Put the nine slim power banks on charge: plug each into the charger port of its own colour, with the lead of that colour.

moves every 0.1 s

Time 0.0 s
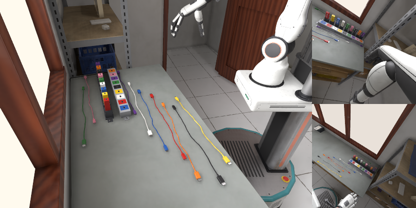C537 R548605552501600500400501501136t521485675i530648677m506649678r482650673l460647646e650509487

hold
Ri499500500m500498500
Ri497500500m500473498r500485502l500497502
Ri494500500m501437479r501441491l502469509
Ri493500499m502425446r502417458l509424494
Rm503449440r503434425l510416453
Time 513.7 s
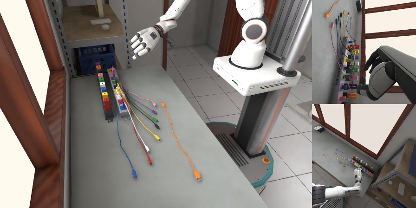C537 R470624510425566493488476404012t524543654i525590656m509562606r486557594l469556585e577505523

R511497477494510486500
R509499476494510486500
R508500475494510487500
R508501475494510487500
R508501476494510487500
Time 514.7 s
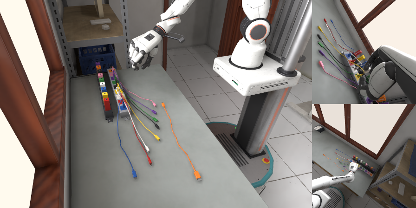C537 R481627484467594497439476424012t524543654i525590656m509562606r486557594l469556585e589497507

R507501475494511487500
R508502475495511487500
R509501475495511488500
R508501476494511489500
R508501476493511489500
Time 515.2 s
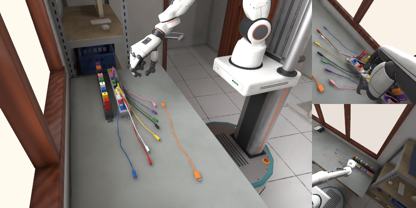C537 R486628470489599492420487441012t524543654i525590656m509562606r486557594l469556585e590497503

R508501476493511489500
R508502475494511489500
R508504474494511489500
R509508473493510488500
R510512471493510488500
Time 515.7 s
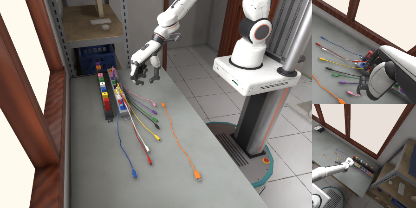C537 R491631456508598481408500460012t524543654i525590656m509562606r486557594l469556585e588498499

R511517469494510487500
R511520468495510487500
R508515476497507491500
R505508487498504495500
R502502495
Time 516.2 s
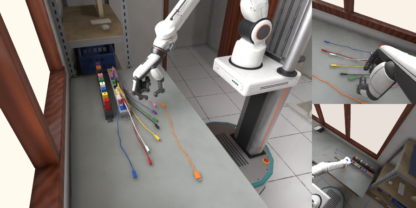C537 R496639442523593472405515473012t524543654i525590656m509562606r486557594l469556585e581501493

hold
hold
hold
hold
hold
R501499502
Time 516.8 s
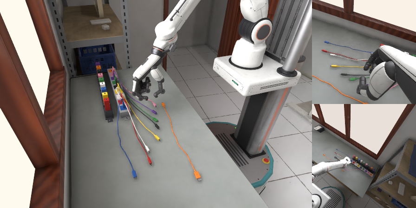C537 R497639441523593471405515474012t524543654i525590656m509562606r486557594l469556585e581501493

hold
hold
R500499501
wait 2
B499506500
B497515500
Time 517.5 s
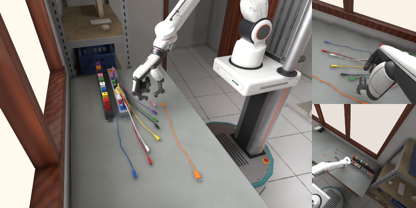C537 R496639441523593471405515474012t524543654i525590656m509562606r486557594l469556585e581501492

B495527500
B494537500
B492546500
B491554500
B490559500
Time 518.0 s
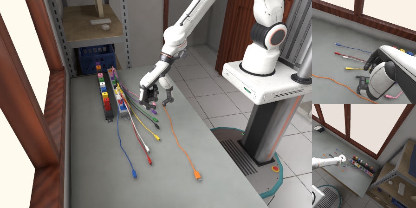C537 R507639422523593471405516473012t524543654i525590656m509562606r486557594l469556585e591501473

B489563500
B489564500
B489564500
B489562500
B489559500
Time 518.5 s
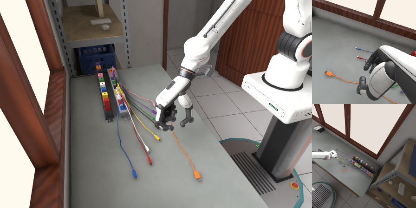C537 R523639390523593471405515474012t524543654i525590656m509562606r486557594l469556585e607501442

B491554500
B492546500
B494537500
B495527500
B497517500
